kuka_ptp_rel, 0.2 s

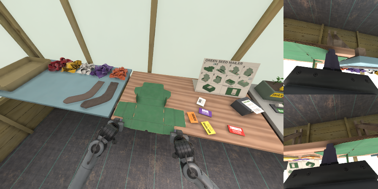R joints 9 33 -41 119 31 -77 24, 514 -210 10, 69 -13 -72, 14 99 -4, 0. L joints 7 15 -17 111 -11 -70 26, 572 181 10, 69 -4 -72, 11 99 4, 0. Torso joints 319. Base. Camera 239 5 671, 68 4 -74, 6 -100 0

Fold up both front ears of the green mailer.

R: PTP_REL {A1 0.86, A2 0.15, A3 -0.11, A4 0.78, A5 0.08, A6 -1.49, A7 -0.23}
R: GRIP(0.5)
L: PTP_REL {A1 0.26, A2 -0.80, A3 0.75, A4 0.89, A5 -0.82, A6 -1.41, A7 -0.21}
L: GRIP(0.2)
